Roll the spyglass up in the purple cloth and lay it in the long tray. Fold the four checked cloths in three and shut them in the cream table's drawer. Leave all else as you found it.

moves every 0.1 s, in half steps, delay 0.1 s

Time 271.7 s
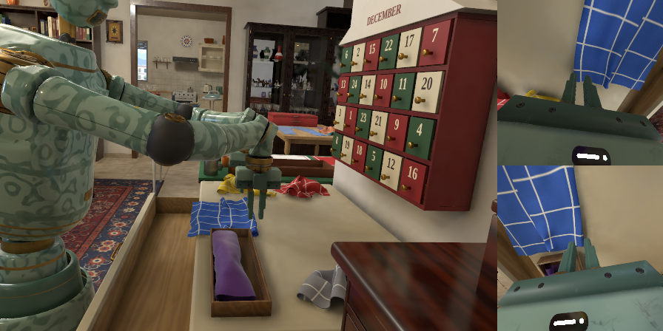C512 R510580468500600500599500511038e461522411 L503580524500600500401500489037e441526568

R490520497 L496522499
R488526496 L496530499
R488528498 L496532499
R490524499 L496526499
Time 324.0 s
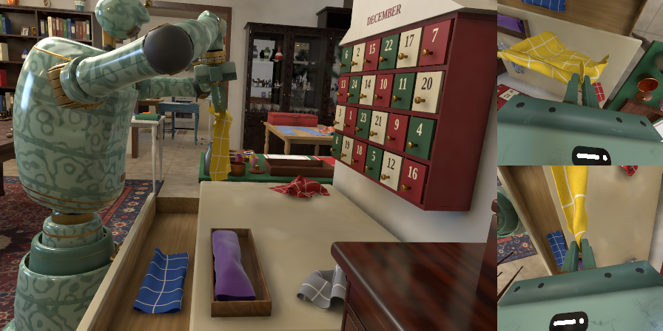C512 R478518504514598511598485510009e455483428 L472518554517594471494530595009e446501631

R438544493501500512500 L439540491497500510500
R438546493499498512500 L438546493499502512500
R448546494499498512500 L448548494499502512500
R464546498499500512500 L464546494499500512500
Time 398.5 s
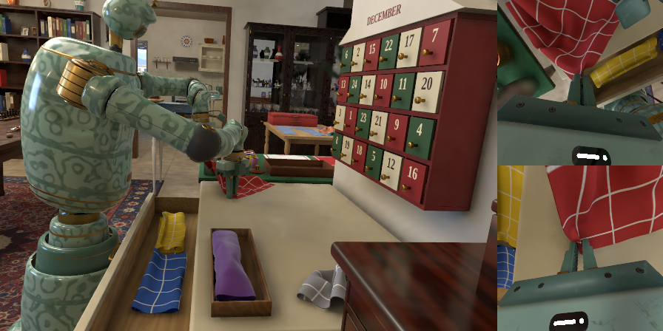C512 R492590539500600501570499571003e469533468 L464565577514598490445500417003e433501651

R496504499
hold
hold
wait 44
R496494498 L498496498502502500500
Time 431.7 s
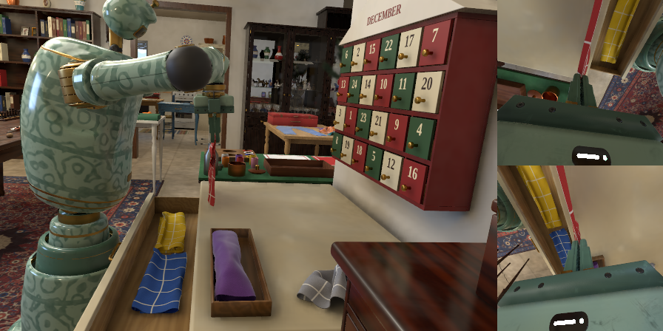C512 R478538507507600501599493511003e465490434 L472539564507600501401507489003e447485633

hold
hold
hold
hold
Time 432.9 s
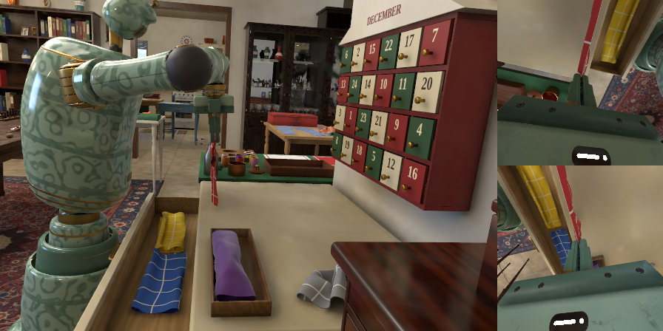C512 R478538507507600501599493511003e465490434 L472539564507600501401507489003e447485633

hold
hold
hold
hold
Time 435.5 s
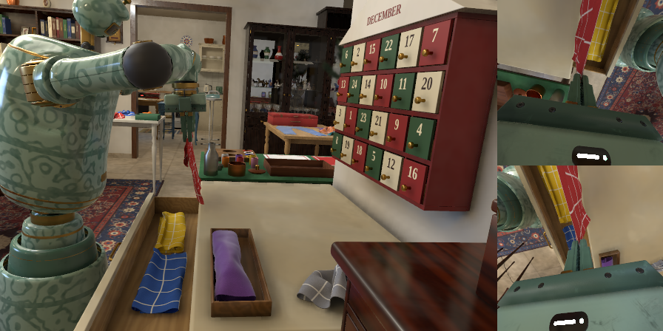C512 R459538502507600501599493511003e446490429 L454539559507600501401507489003e428485629

R496502498
hold
hold
hold
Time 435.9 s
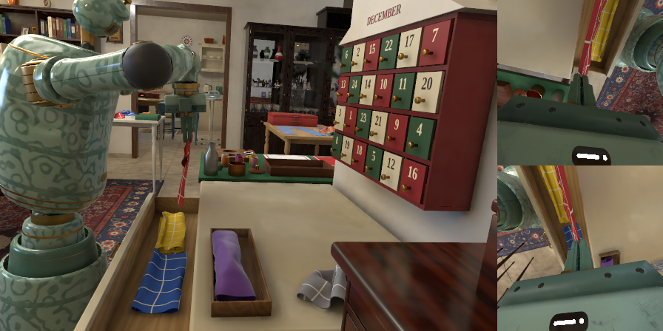C512 R459539502507600501599493511003e446490429 L454539560507600500401507489003e428485629

hold
hold
hold
hold
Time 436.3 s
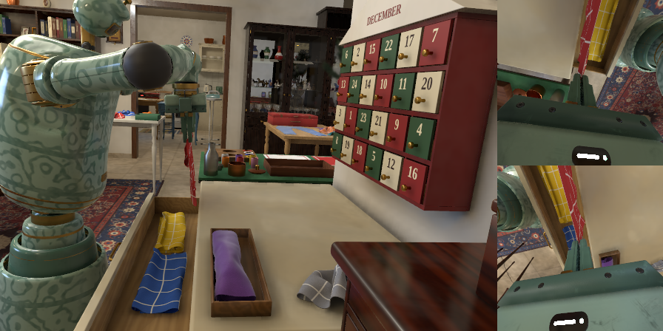C512 R459539502507600501599493511003e446490429 L454539560507600500401507489003e428485629

hold
R488506500500500502500 L486508500500500502500
R476514501500500504500 L474516501500500504500
R459528503499500508500 L457530503501500508500
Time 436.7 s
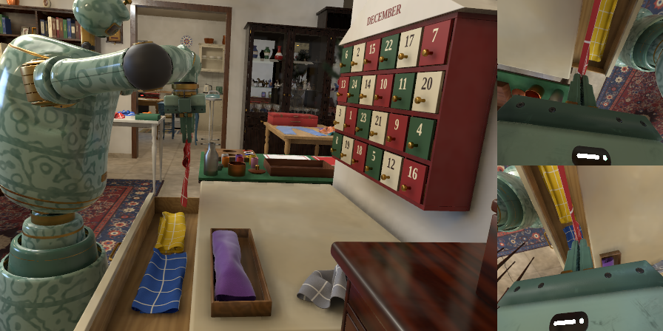C512 R457540502505600501599495511003e446490429 L451541560505600500401505489003e428486629

R447540503497500512500 L445540503500500512500
R441548501496500514500 L437548502498500514500
R440550498498500514500 L437550500498500514500
R440550496499500512500 L440550496500500512500
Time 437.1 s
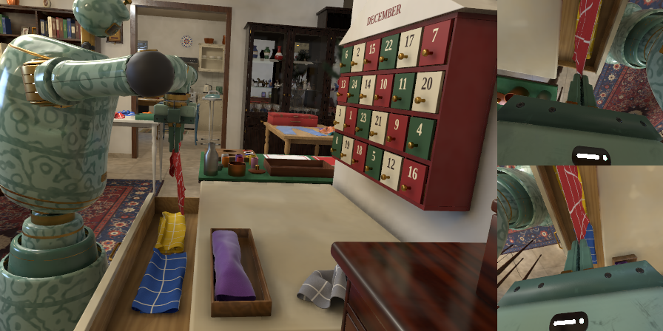C512 R447549502496600499599504511003e447495430 L440550560497600499401496489003e427491631

R442552493499500510500 L440552493501500510500
R446552493499500508500 L444552493499500510500
R450552494499500508500 L450552494499500508500
R458550495499500508500 L460550495499500506500
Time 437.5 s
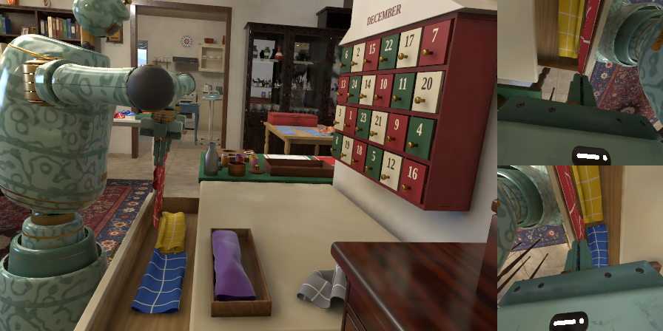C512 R437558501491600499599509511003e448500430 L431559559490600499401490489003e428497631

R470546496 L470546496
R480544498 L480544498
R488540499e496546501 L488540499
R498536500498500498500e496542500 L496536500
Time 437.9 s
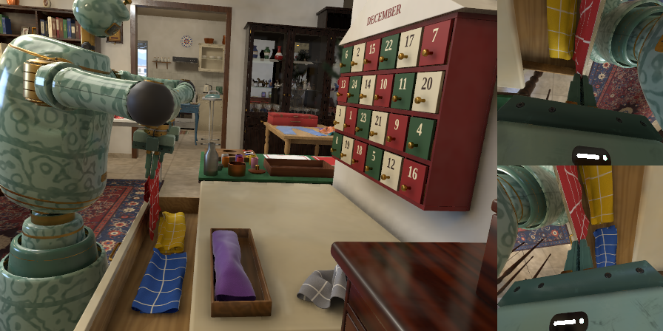C512 R432568501488599499599512511003e447510430 L426569559489599498401488489003e429506631

R504534500499500496500 L504532500502500498500e496540501
R512530501501500494500 L512530501503500494500
R518528500501500492500 L518528502501500492500
R524526501501500492500 L524526503501500490500
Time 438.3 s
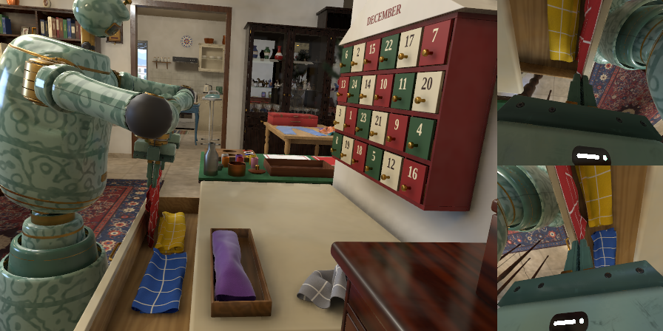C512 R435574501491600499599509511003e447515430 L428575559491600499401491489003e428511631

R526526503501500490500 L528526503501500490500
R528526503501500490500 L528526503501500490500
R528526503499500490500 L528526503501500490500
R528528503499500490500 L528528503501500490500
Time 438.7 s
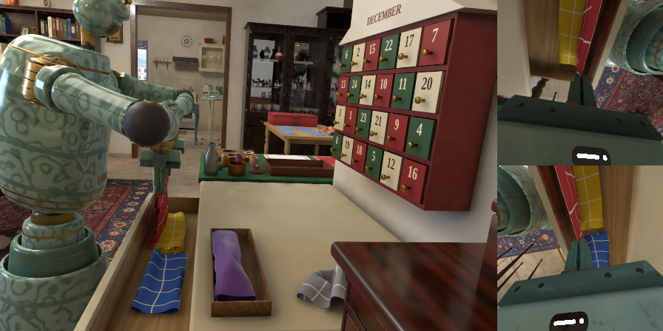C512 R441580502497600500599503511003e446519430 L435580560498600499401498489003e428515631

R528530503501500490500 L528530503501500490500
R528530503501500490500 L528530503503500490500
R528530503501500488500 L528530503503500490500
R528530503501500488500 L528530503501500488500
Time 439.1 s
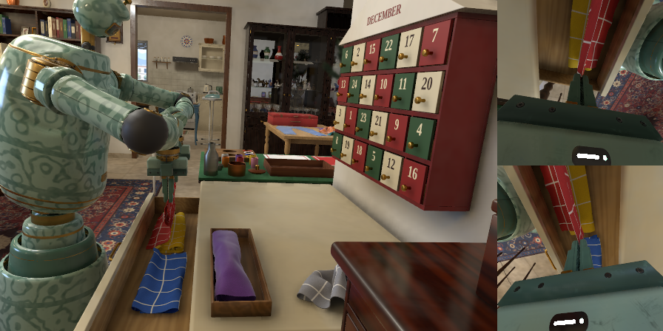C512 R448586503504600501599496511003e445523430 L441587560504600501401504489003e427519630

R528530503501500488500 L528530503502500486500
R528530503502500486500 L528530503502500486500
R526530503502500486500 L526530503502500486500
R524528503502500486500 L526530503502500486500
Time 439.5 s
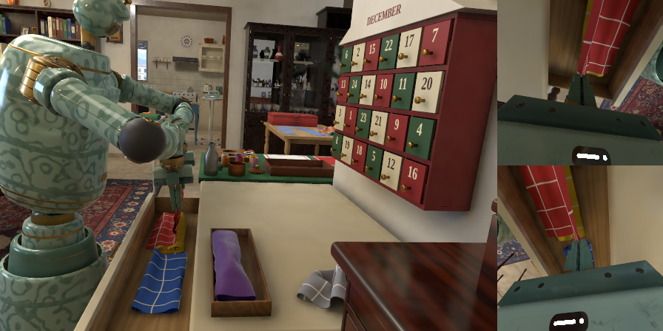C512 R454592503513599502599487511003e443528430 L447593561513599502401513489003e426524630

R522526503502500486500 L524528503502500486500
R516520502501500490500 L518522502501500490500
R510514501501500494500 L508514501501500494500
R504506500500500496500 L502506500500500496500
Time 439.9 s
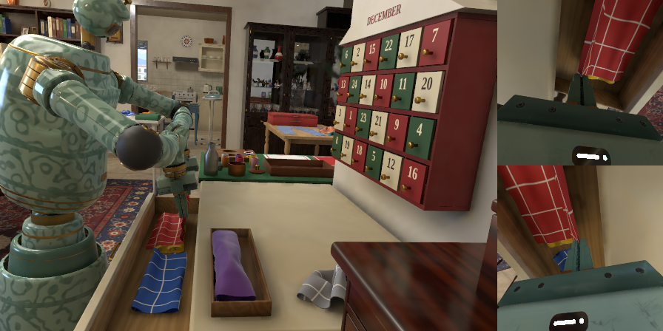C512 R458596504520598502597480511003e442531431 L452597562520598502403520489003e425527629

hold
hold
R496502500
hold
R494502499498500498500 L496500500500500498500
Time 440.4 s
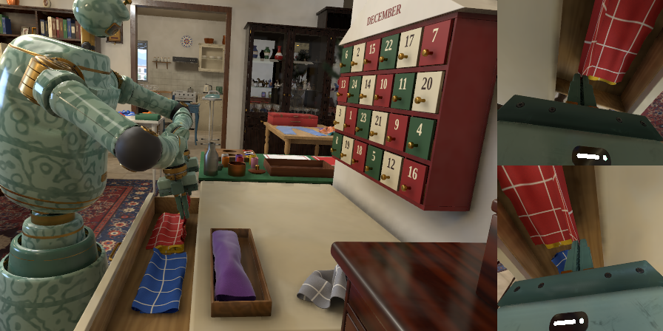C512 R459597504520598503597479511003e442531431 L452597562521598502403521489003e425528630

R490500499499500494500 L492500499500500496500
R484502498501500490500 L486502498501500490500
R478504497502500486500 L478504497502500484500
R472504497502500484500 L474506497502498482500
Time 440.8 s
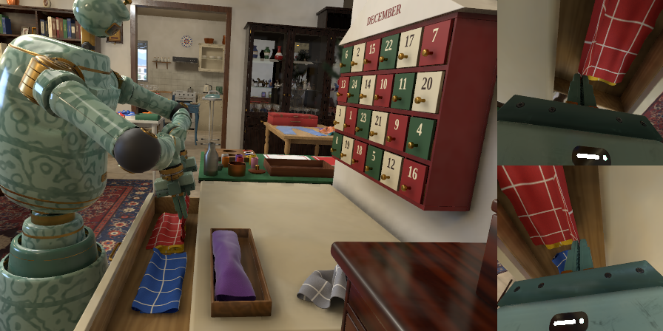C512 R456597503527596503596473511003e441533430 L450598561527596502404527489003e424529630

R470506498502500484500 L472506497504498484500
R468510496500500488500 L468510496503500488500
R468512496499500492500 L468514496
R468516496501500494500 L468516496500500496500
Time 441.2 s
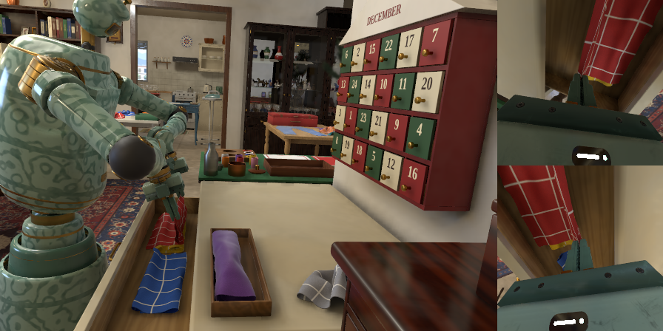C512 R450599503535594504593465511003e438537430 L444600561535594504407535489003e422533629

R468518496 L468516496
R468520496500500500500 L468520496
R470522496497500506500 L470522496501500506500
R470524496497500510500 L470526496501500510500
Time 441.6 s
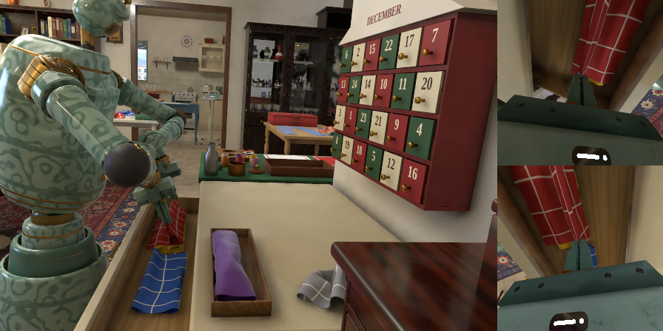C512 R445602502536593504593464510003e436540429 L439603560536593504407536489003e421536628

R472526497499500510500 L470526496499500510500
R472528497499500510500 L472526497499500510500
R472528497499500512500 L472528497498500514500
R474528497496500516500 L476528497498500514500
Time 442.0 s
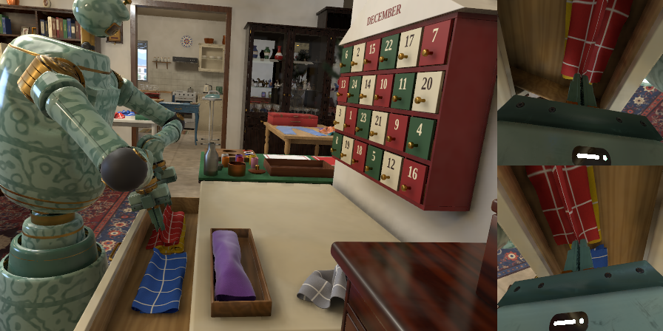C512 R440608502528596503595472511003e434543430 L433609560527596503404527489003e419540628

R476528497496500516500 L478528497498500514500
R480524498499500512500 L480524498500500514500
R484518498499500510500 L484518498501500510500
R490510499499500506500 L490510499499500506500
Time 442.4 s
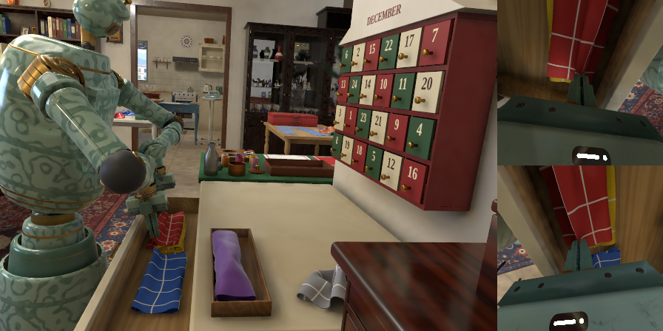C512 R436613501518598502598482511003e434544430 L430614559518598502402518489003e419541627

R496504500
hold
hold
hold
hold
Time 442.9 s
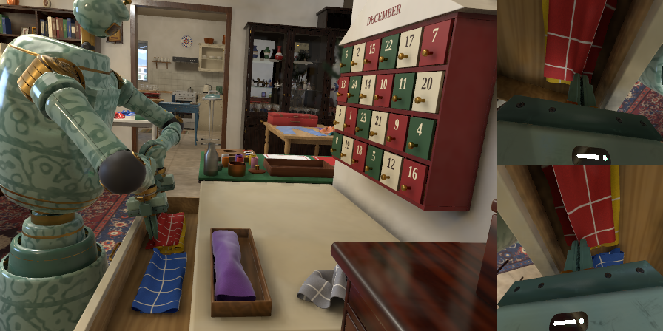C512 R436614501517598502598483511003e434544430 L430614559517599502402517489003e418541628

hold
R496502500 L496502500
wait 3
R496502498500500500511 L496502500500500500511
hold
hold
R496500501 L496500500
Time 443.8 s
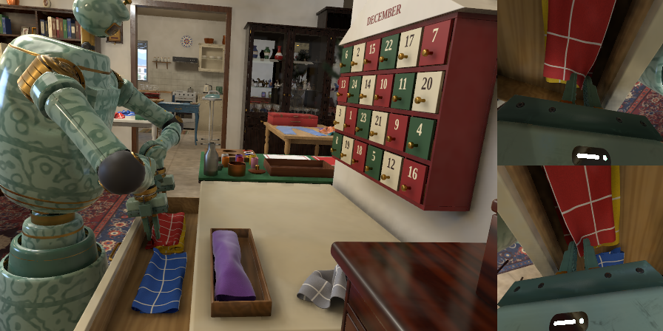C512 R436614501517598502598483511014e434544430 L430614559517599502402517489014e418542628

hold
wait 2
R494502499498500504500 L494502499502500502500
R490502499497500508500 L490502499501500508500
R486500498498500514500 L486500498498500516500
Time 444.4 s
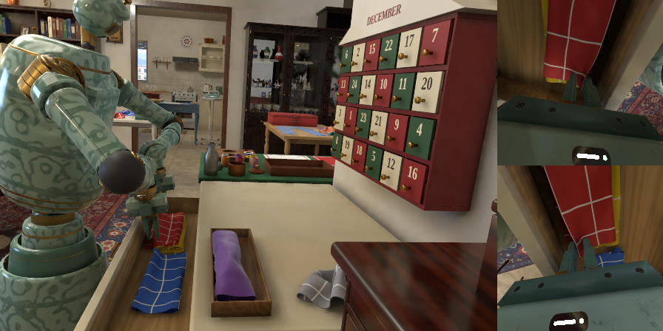C512 R435614501515599501598485511014e434544430 L429614559516599502402516489014e419541627

R484498498498500520500 L484498498498500520500
R486492498497500522500 L484492498498500520500
R488484499498500520500 L488484499498500518500
R492474499499500512500 L494474499498500514500
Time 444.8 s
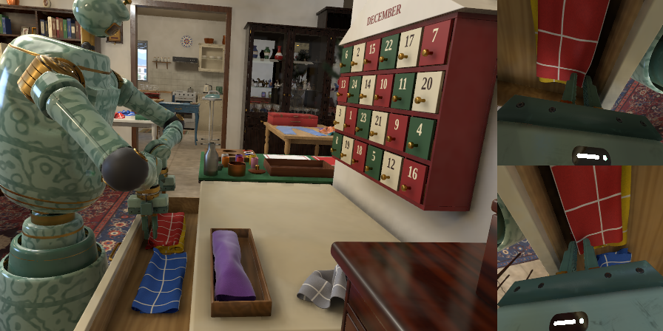C512 R433612501502600500599498511014e436541430 L427613559502600500401502488014e420538628

R498466500499498506500 L498466500
R504460500 L502460500
R508456501498500502500 L508454501
R514452502498500500500 L514450502
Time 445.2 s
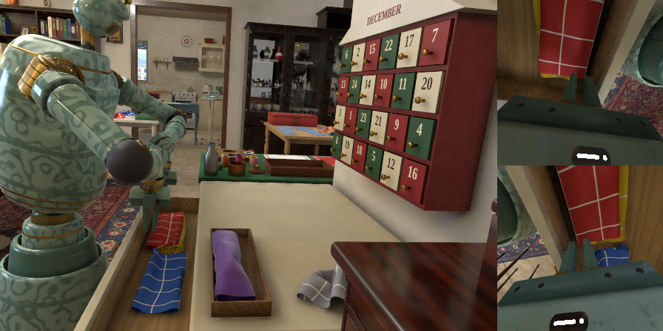C512 R434604501498600500599502512014e439536430 L427605559498600499401498488014e422533629

R520448502500500498500 L518448502502502498500
R526444503500500496500 L524446503
R530442504500500496500 L530442504500500496500
R536438504499500496500 L536438504500500496500
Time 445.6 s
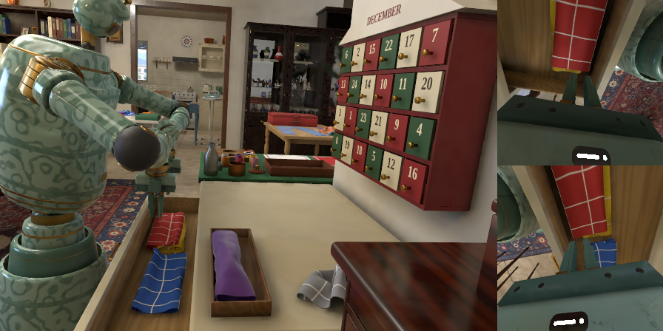C512 R438595501499600500599501511014e442530429 L431595559499600500401499489014e425526630

R540434505499500496500 L538436505500500496500
R541432507500500496500 L542432505502500496500
R541436507500500496500 L542436505502500496500
R533450506 L534450502500500496500
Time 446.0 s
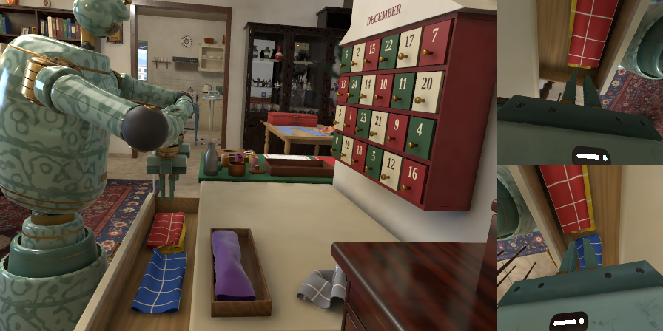C512 R448579502502600501599498512014e446517430 L441580561502600500401502489014e428512631

R522468505 L522468501
R510484501500500498500 L510484501
hold
hold
